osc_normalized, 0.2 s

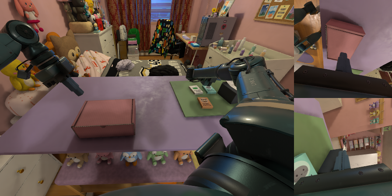R 320 -783 99, -53 -84 -16, -9 -13 99, 0. L 533 -47 183, -21 -35 -91, 85 -53 0, 0. Base. Head -36 39. Camera 99 -50 437, 63 -46 -63, -59 -81 0

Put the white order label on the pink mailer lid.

[0.000, 0.000, 0.000, 0.000, 0.000, 0.000, 1.00, 0.000, 0.000, 0.000, 0.000, 0.000, 0.000, 1.00, 0.000, 0.000, 0.000, 0.000, 0.000]
